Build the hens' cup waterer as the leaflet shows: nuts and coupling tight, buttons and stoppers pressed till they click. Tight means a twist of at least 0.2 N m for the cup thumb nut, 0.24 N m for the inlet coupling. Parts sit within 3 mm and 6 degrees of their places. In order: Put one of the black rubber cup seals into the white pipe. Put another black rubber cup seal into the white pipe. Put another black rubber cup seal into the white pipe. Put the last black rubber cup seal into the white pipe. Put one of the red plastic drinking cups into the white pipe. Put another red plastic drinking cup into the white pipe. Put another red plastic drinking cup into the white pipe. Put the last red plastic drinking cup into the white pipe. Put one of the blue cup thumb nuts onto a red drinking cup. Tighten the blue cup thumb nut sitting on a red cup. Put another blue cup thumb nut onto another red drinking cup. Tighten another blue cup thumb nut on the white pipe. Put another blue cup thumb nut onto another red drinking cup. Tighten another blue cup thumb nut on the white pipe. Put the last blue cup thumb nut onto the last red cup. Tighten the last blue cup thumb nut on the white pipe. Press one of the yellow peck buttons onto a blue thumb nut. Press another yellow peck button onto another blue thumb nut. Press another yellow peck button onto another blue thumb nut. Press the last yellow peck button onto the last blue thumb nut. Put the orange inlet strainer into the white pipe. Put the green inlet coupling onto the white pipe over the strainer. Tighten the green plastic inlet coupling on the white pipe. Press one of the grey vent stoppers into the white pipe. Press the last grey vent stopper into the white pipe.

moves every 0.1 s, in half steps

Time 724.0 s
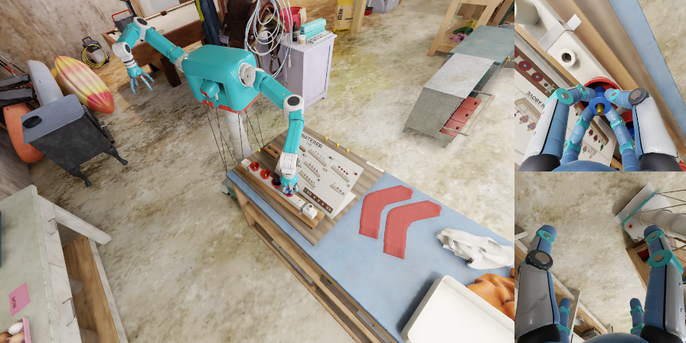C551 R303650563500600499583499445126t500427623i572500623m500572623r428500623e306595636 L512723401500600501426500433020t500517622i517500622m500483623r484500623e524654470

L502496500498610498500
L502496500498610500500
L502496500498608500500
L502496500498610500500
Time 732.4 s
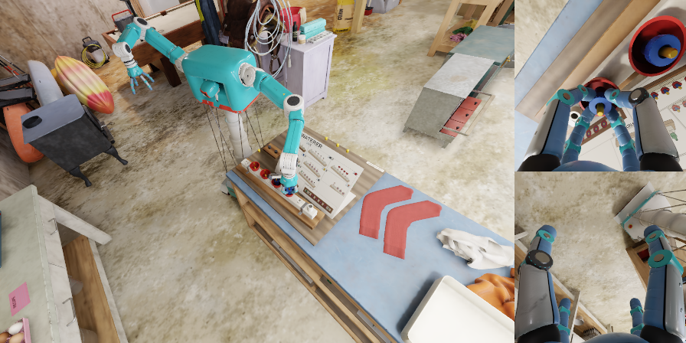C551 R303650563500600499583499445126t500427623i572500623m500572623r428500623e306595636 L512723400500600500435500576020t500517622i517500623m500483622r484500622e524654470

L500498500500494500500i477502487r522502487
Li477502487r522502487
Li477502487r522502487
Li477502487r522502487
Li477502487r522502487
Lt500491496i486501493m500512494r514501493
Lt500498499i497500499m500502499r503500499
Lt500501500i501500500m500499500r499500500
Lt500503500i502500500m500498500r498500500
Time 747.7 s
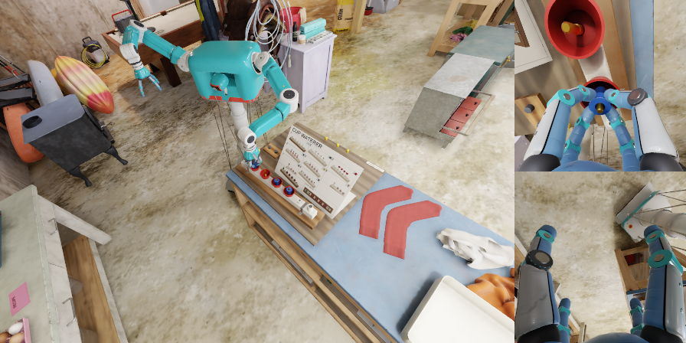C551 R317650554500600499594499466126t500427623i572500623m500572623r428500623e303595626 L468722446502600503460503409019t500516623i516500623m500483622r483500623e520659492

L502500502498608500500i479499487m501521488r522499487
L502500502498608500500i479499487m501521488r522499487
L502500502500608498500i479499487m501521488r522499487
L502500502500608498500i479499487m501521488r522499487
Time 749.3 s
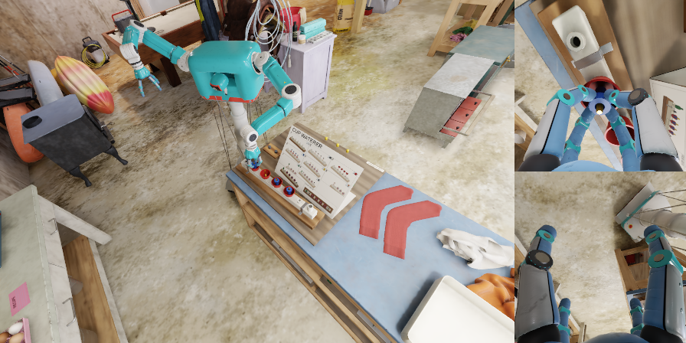C551 R317650554500600499594499466126t500427623i572500623m500572623r428500623e304595626 L468723447497600498552503585019t500516622i516500623m500483622r484500622e524653492

L502500500500562500500i479498488m501521488r522498487
L502500500500522500500i479498488m501521488r522498487
Li479498488m501521488r522498487
Li479498488m501521488r522498487
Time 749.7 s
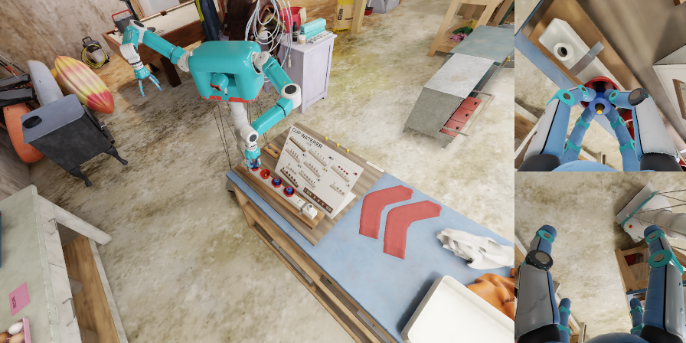C551 R317650554500600499594499466126t500427623i572500623m500572623r428500623e304595626 L468723447497600499567503574019t500516622i516500623m500483622r484500622e524653492

Lt500489494i484499492m501516492r517499491
L500498500500496500500t500496499i494500498m500506498r506500498
L500500500500490500500t500501500i501500500m500499500r499500500
L500500500500476500500t500502500i502500500m500498500r498500500
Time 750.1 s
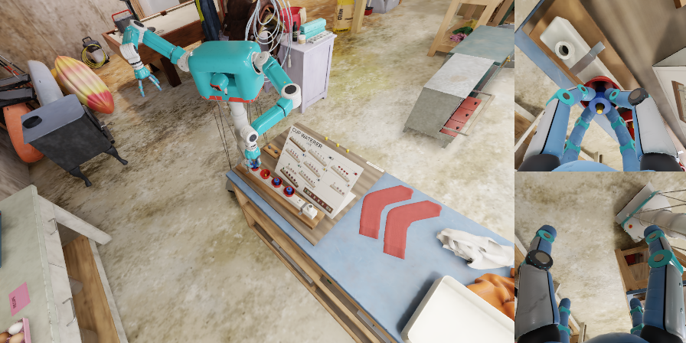C551 R317650554500600499594499466126t500427623i572500623m500572623r428500623e304595626 L468722447497600498563503577022t500517623i518500623m500482623r482500623e524653492

L500500500500456500500t500503500i503500500m500497500r497500500
L500500500500424500500t500504500i504500500m500496500r496500500
L500498500500396502500
L500496502500384502500i502500499m500498500
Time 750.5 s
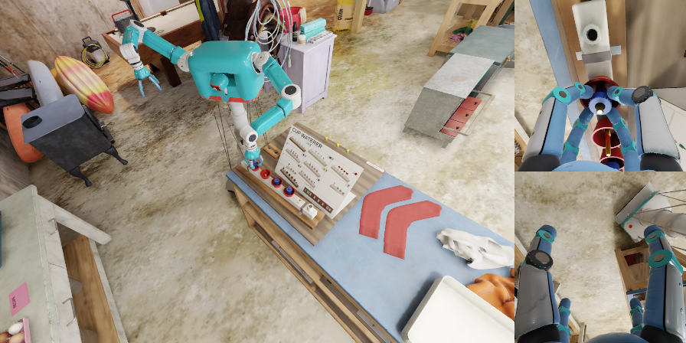C551 R317650554500600499594499466126t500427623i572500623m500572623r428500623e304595626 L468723446498600497505503600030t500521623i522500623m500478623r479500623e524653492

L500496502500382500500
L500498502500382500500t500501500i501500500m500499500r499500500
L500498502500382500500i501500500r499500500
L500496500500382500500t500502500r499500500
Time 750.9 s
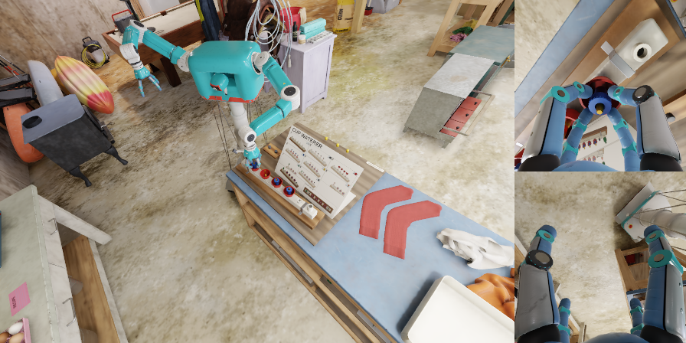C551 R317650554500600499594499466126t500427623i572500623m500572623r428500623e304595626 L468723446502600497426504567032t500522623i522500623m500477623r478500623e523655492

L500496500500382502500i501500500r499500500
L500498502500382502500
L500498502500382500500
L500496500500382500500
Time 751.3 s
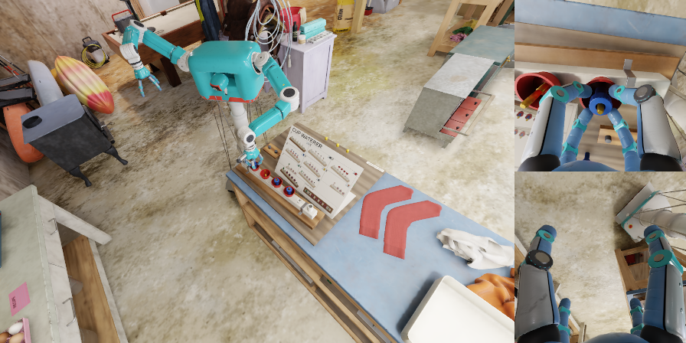C551 R317650554500600499594500466126t500427623i572500623m500572623r428500623e303595626 L468723446504600499401503484033t500524623i523500623m500477623r477500623e521656492

L502496500500382500500
L502498502500382502500
L500498502500382502500
L500498502502382500500
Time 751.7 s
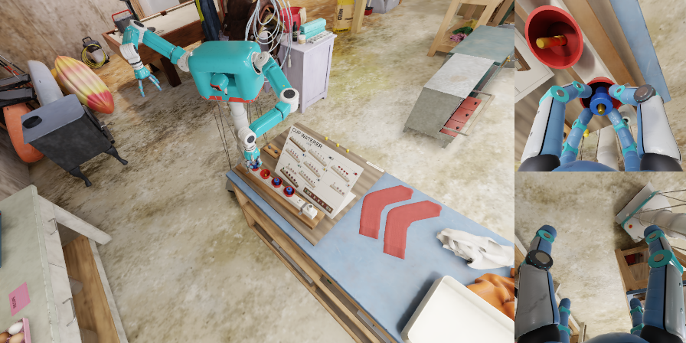C551 R317650554500600499594500466126t500427623i572500623m500572623r428500623e303595626 L468723446502600502451503413033t500524623i523500623m500477623r477500623e521658492

L500498500502382500500
L500498500500382500500
L502498502500382500500
L500496502500382500500
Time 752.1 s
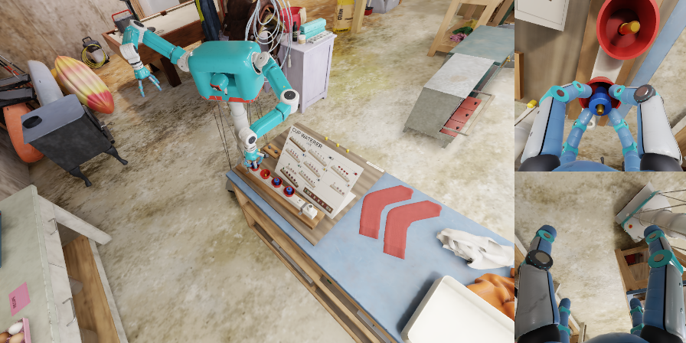C551 R317650554500600499594499466126t500427623i572500623m500572623r428500623e303595626 L468723446500600504538503408033t500524623i523500623m500477623r477500623e521660492

L500496502500382500500
L500498502500382500500
L502498500500380500500
L502496500500382502500
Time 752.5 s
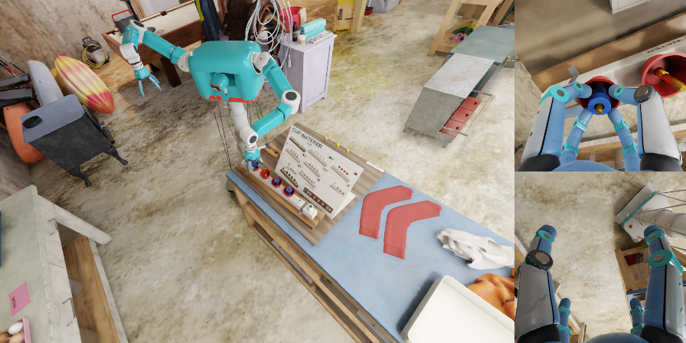C551 R317650554500600499594499466126t500427623i572500623m500572623r428500623e303595626 L468723446497600502596503472033t500524623i523500623m500477623r477500623e522662493

L500498502500390502500
L500498502500432500500
L500498502502476500500
hold
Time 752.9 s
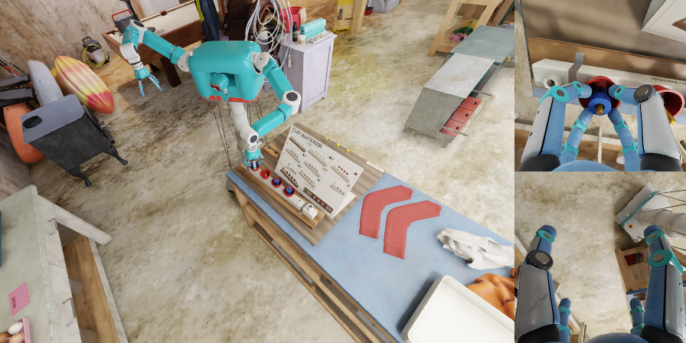C551 R317650554500600499594499466126t500427623i572500623m500572623r428500623e304595626 L468723446497600501599503514033t500524623i523500623m500477623r477500623e523663494

hold
L500496502500504500500t500497500i497500500m500504500r504500500
L500496502498510500500t500491500i496500500r505500500
L500496500498524500500t500496500m500504500
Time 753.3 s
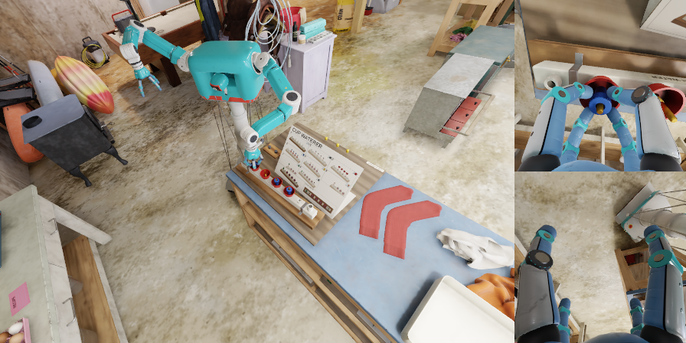C551 R317650554500600499594499466126t500427623i572500623m500572623r428500623e303595626 L468723446497600501600503508026t500519623i521500623m500480623r480500623e523663494

L502498500500542500500t500496500i496500500m500505500r505500500
L500498502500570500500t500501500i496500500m500505500r505500500
L500498502500596498500i496500500m500500501
L500498502500606498500t500497499i496500499m500504498r505500498
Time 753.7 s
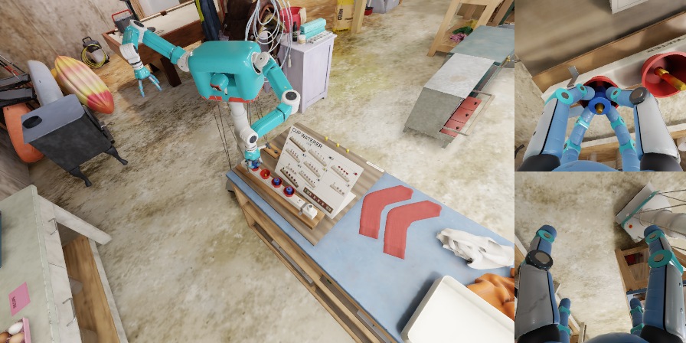C551 R317650554500600499594499466126t500427623i572500623m500572623r428500623e303595626 L468723446498600503587503452025t500519623i519500624m500481624r482500624e522662493

L500498502500608500500t500490496i488500494m500513493r513500493
L502498502500608500500t500485492i480500488m500521487r521500487
L502498502498608500500t500485492i478500487m500522487r523500486
L502496502498608500500r522500487
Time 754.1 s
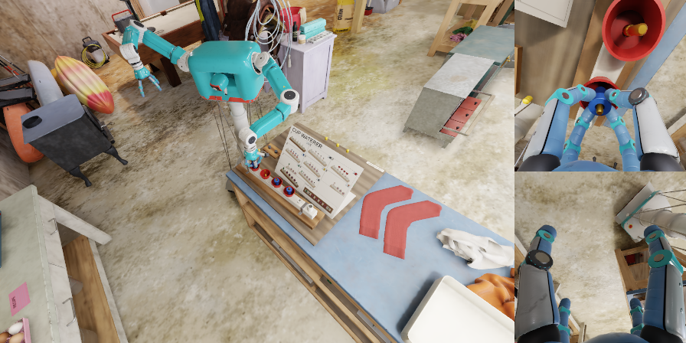C551 R317650554500600499594499466126t500427623i572500623m500572623r428500623e303595626 L468723446500600503524503403020t500516622i517500622m500483622r484500623e521660492

L502496502500608500500i480500489
L502496502500608500500m500521489
L502496502498608500500
L502496502498608500500
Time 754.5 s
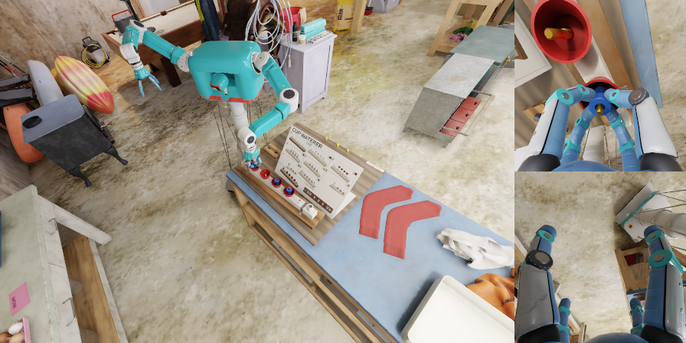C551 R317650554500600499594499466126t500427623i572500623m500572623r428500623e303595626 L468723446502600502446503416020t500516622i517500622m500483622r484500623e521658492

L502496502500608498500
L502496500500608498500
L502496500498608500500
L502496502498608500500
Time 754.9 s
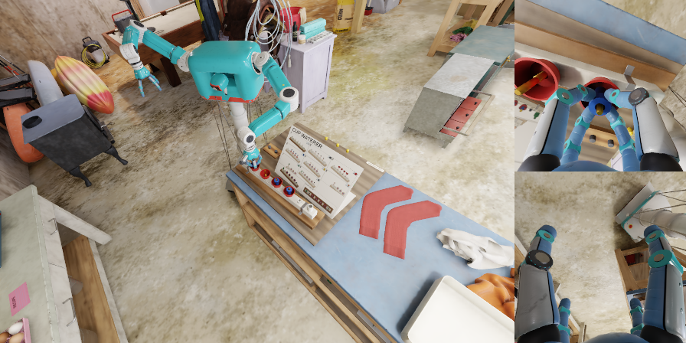C551 R317650554500600499594499466126t500427623i572500623m500572623r428500623e303595626 L468723446504600500404503473020t500516622i517500622m500483623r484500623e521656492

L502496500500608500500
L502496500500610500500
L502496500498608500500
L502496500498608500500
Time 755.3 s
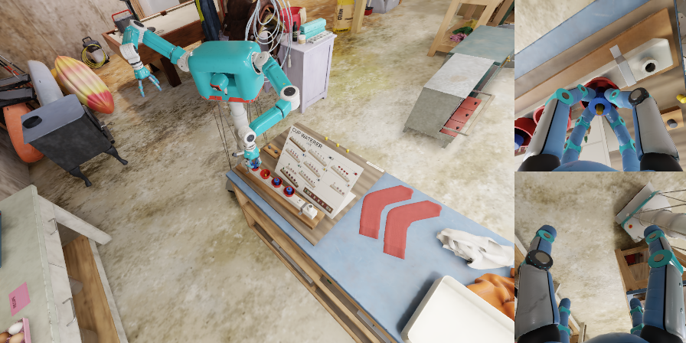C551 R317650554500600499594499466126t500427623i572500623m500572623r428500623e303595626 L468723447502600497420503560020t500516622i517500622m500483622r484500623e522655492

L502496500500608500500
L502496500500610500500
L502496500498610500500
L502496500498608500500
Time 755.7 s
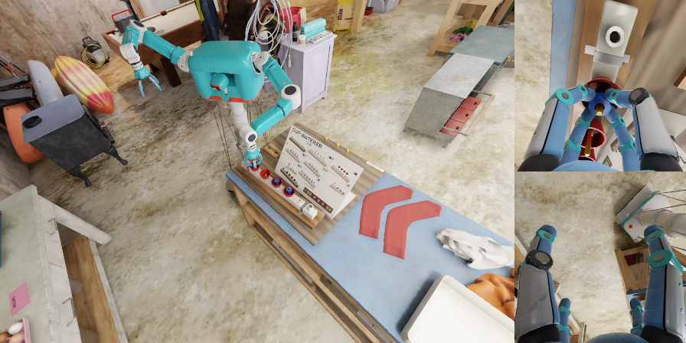C551 R317650554500600499594499466126t500427623i572500623m500572623r428500623e303595626 L468723446499600497490503599020t500516622i517500622m500483623r484500623e524654492

L502496500500608500500
L500496500500608500500
L500496500498600500500
L500496500498562500500t500488494i483500491m500517491r518500491
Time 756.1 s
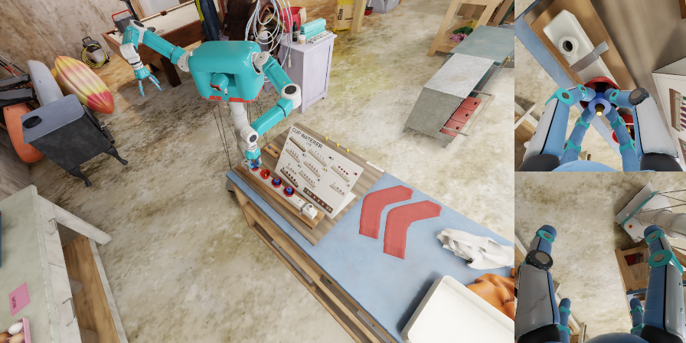C551 R317650554500600499594499466126t500427623i572500623m500572623r428500623e303595626 L468723446497600498560503580020t500516622i517500622m500483623r484500623e524653492

L500496500500522500500t500490495i486500493m500514493r515500493
L500496500500504500500
hold
Lt500492496i489500495m500511495r512500494
L500496500500496500500t500497499i496500499m500504499r504500499
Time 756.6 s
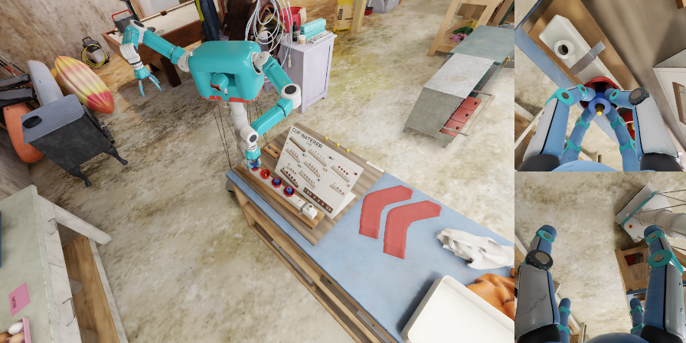C551 R317650554500600499594499466126t500427623i572500623m500572623r428500623e303595626 L468723446497600498564503577020t500517622i517500622m500483623r484500623e524653492

L500496500500490500500t500501500i501500500m500499500r499500500
L500496502500476500500t500502500i502500500m500498500r498500500
L500498502500458500500t500503500i503500500m500497500r497500500
L500498502500426500500t500503500i503500500m500496500r496500500
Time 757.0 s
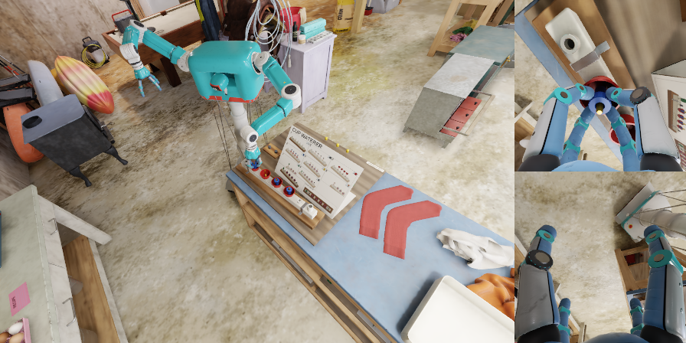C551 R317650554500600499594499466126t500427623i572500623m500572623r428500623e303595626 L468723446498600498548503587025t500519623i520500623m500481623r482500623e524653492

L500498502500398500500r497500500
L500498502500386502500t500502500m500497500r496500500
L500498502500382502500i502500500
L500498502502380500500t500501500
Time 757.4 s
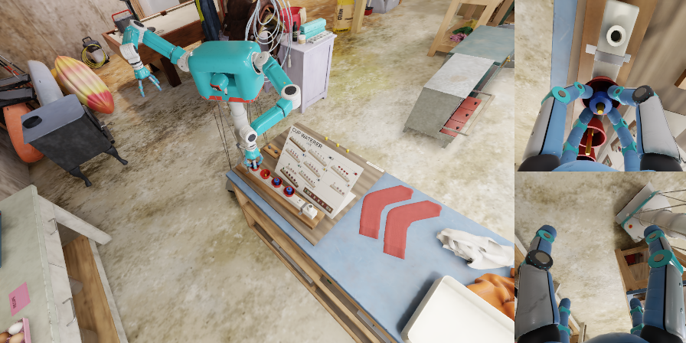C551 R317650554500600499594499466126t500427623i572500623m500572623r428500623e303595626 L468723446500600496469503595031t500522623i522500623m500478623r478500623e523654492

L500498502502380500500t500501500m500499500
L500498502500382500500
L502498500500382500500t500501500
L500496500500382500500
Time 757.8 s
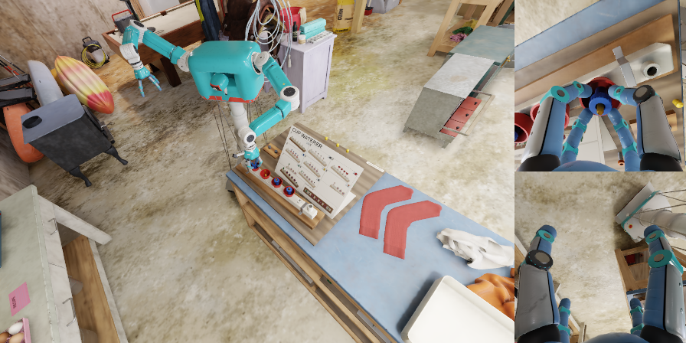C551 R317650554500600499594499466126t500427623i572500623m500572623r428500623e303595626 L468723446503600498406503535033t500523623i523500623m500477623r477500623e522655492

L500496502500382500500
L500498502500382500500
L502498500500382500500
L500498500500382502500
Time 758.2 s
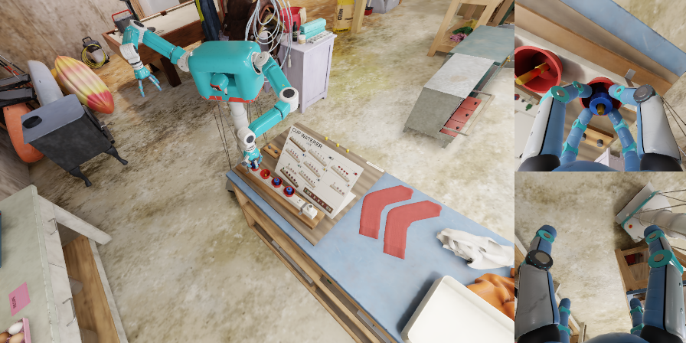C551 R317650554500600499594499466126t500427623i572500623m500572623r428500623e303595626 L468723446504600501414504448033t500523623i523500623m500477623r477500623e521657492

L500498502500382502500
L500496502500382500500
L500496502500382500500
L500498502500382500500
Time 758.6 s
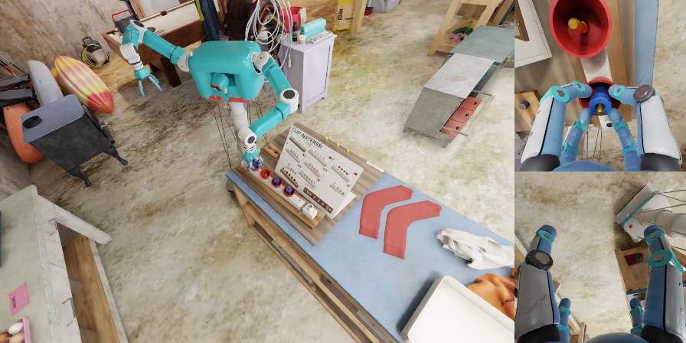C551 R317650554500600499594499466126t500427623i572500623m500572623r428500623e303595626 L468723446501600503487503401033t500523623i523500623m500477623r477500623e521659492

L502498502502382500500
L502498500502382500500
L500496500500382500500
L500496502500382500500
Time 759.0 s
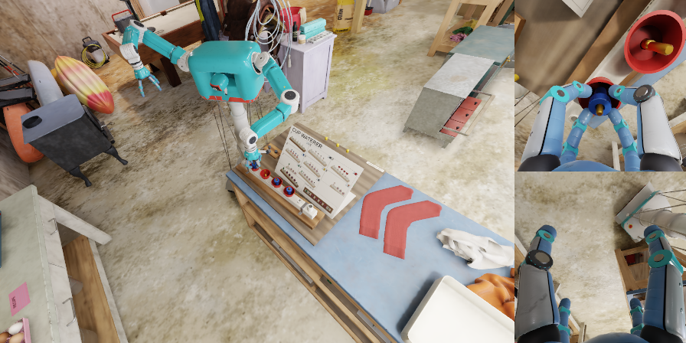C551 R317650554500600499594499466126t500427623i572500623m500572623r428500623e303595626 L468723446499600503569503428033t500523623i523500623m500477623r477500623e522661493

L502498502500382500500
L502498502500382500500
L500496502500390500500
L500498500500432500500
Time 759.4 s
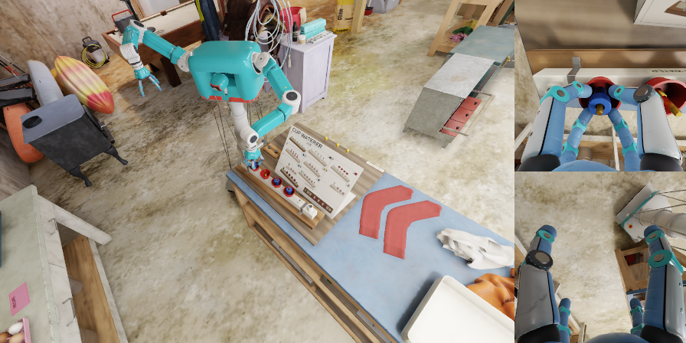C551 R317650554500600499594499466126t500427623i572500623m500572623r428500623e304595626 L468723446497600501600503507033t500523623i523500623m500477623r477500623e523663494

L500498500500476502500
hold
L500496502500500500500
hold
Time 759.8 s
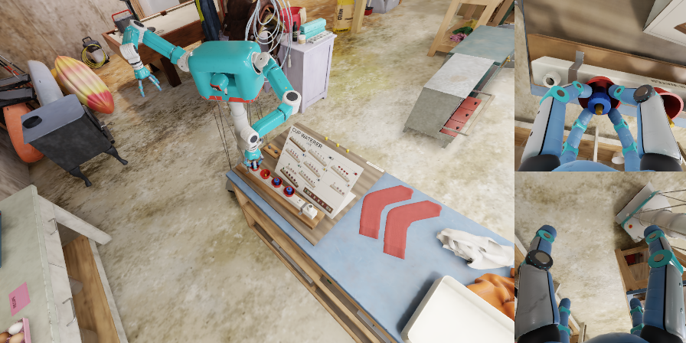C551 R317650554500600499594499466126t500427623i572500623m500572623r428500623e304595626 L468723446496600501598504518033t500523623i523500623m500477623r477500623e523663494

L500498502t500496500i496500500m500504500r505500500
L500498502500504500500i495500500m500505500
L502498502500510500500t500496500m500505500r505500500
L500496500500524500500t500495500i495500500m500505500r506500500
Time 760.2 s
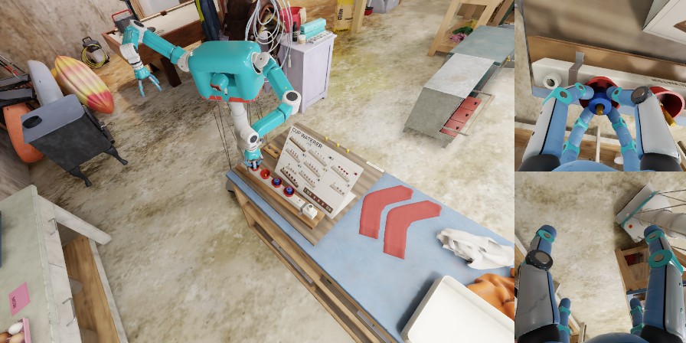C551 R317650554500600499594499466126t500427623i572500623m500572623r428500623e303595626 L468723446497600501599503514026t500520623i520500623m500480623r481500623e523663494

L500496500500542500500i495500500m500505500r505500500
L500498502500570500500t500495500i499500500m500501500
L500498502498594500500t500495498i491500496m500509496r509500496
L500498502498606500500t500490494i483500491m500517491r517500490
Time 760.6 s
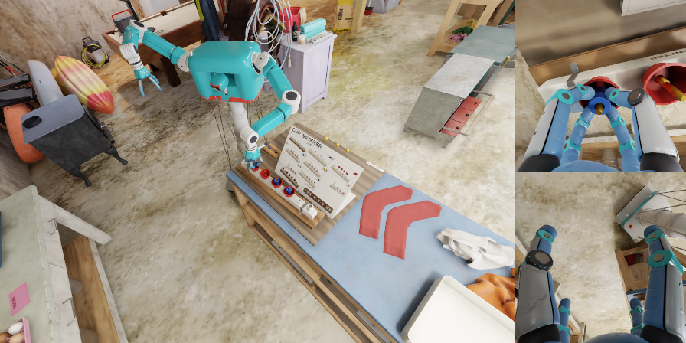C551 R317650554500600499594499466126t500427623i572500623m500572623r428500623e303595626 L468723446497600502593503465023t500517624i518500624m500482624r483500624e523662493

L500498502500610498500t500490494i483500491m500518491r517500490
L500498502500610498500t500489494i483500491m500518491r518500490
L502496502500608500500t500490495i484500492m500516492r516500492
L502496502498610500500
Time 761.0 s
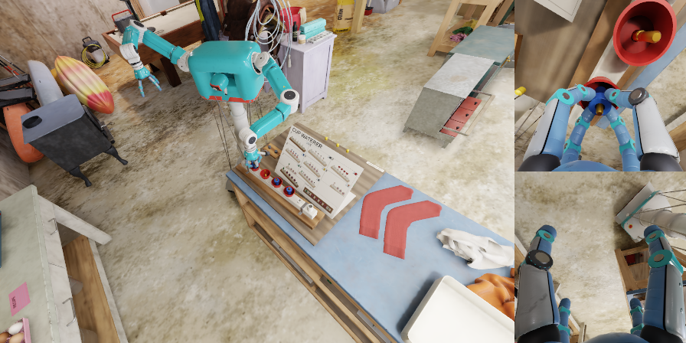C551 R317650554500600499594499466126t500427623i572500623m500572623r428500623e303595626 L468723446500600504537504407020t500517623i517500623m500483623r483500623e521660492

L502496502498610500500m500517491r517500491
L502496502500608500500t500488494i481500490m500519490r519500489
L502496502500608500500t500487493i479500489m500521488r521500488
L502496502498610500500t500486492i478500487m500522487r522500486
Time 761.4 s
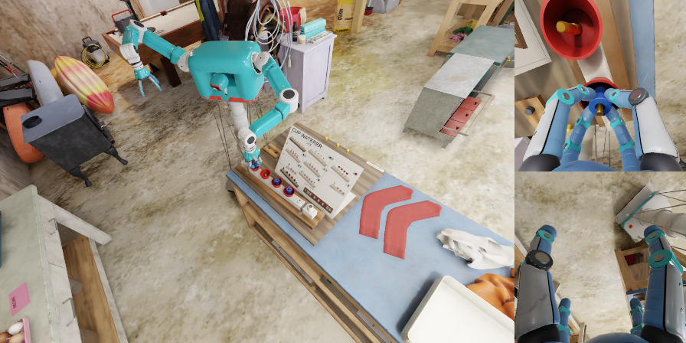C551 R317650554500600499594499466126t500427623i572500623m500572623r428500623e303595626 L468723446502600503457504410020t500517623i517500623m500483623r484500623e520658492

L502496502498610500500r522500487
L502496500498610498500i479500488
L502496500498610498500
L502496500500608500500
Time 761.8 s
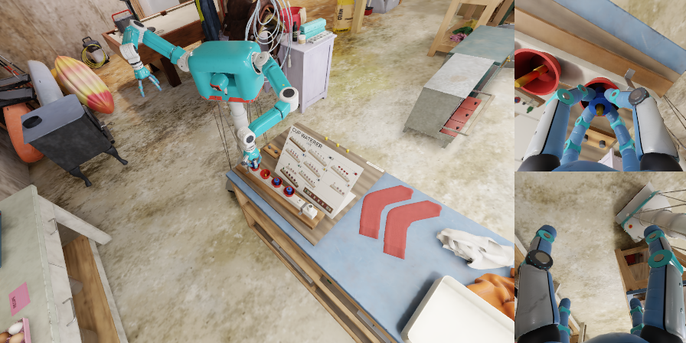C551 R317650554500600499594499466126t500427623i572500623m500572623r428500623e304595626 L468723446504600500404503471020t500517622i517500623m500484623r484500623e521656492

L502496500500608500500
L502496500498610500500
L502496500498610500500
L502496500500608500500
